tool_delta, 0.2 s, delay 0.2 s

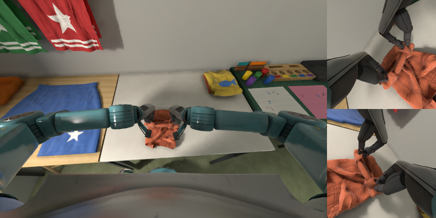R 55 484 241, 0 100 0, -44 0 90, 0, tips 16 37 125, 21 51 126, 5 50 126. L -66 483 246, 0 100 -1, -41 -1 -91, 0, tips 16 -39 125, 22 -52 126, 3 -46 123. Base. Head 0 57. Camera 1346, 0 84 54, 100 0 0

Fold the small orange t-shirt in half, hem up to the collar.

R502494507495499501500t504536482i497475487m500488492 L502506508506499500500t504462481i496526487m502507496 B500500500 E499500
